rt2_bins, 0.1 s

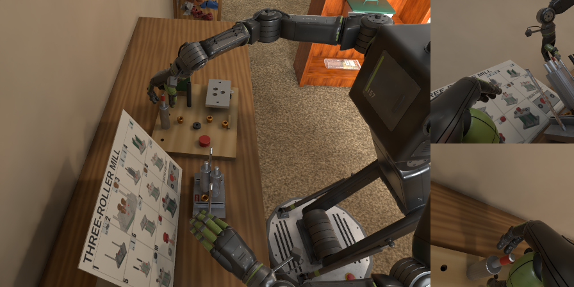R 674 -260 143, 0 -1 -100, 85 -52 0, 46, tips 15 16 124, 24 77 126, 6 77 125, -10 40 66, -22 39 59. L 581 206 107, 44 -67 -60, -42 43 -80, 96, tips 15 12 123, 21 -106 124, 4 -106 125, -13 -107 122, -28 -104 102. Base. Camera 668 555 839, -14 -65 -74, -99 16 5

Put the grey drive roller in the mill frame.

0 128 128 123 128 128 128 198 128 131 128 128 125 128 128 125 128 128 128 128 128 128 128 128 128 128 128 128 128 0 128 128 128 128 128 128 128 128 128 128 128 128 128 128 128 128 128 128
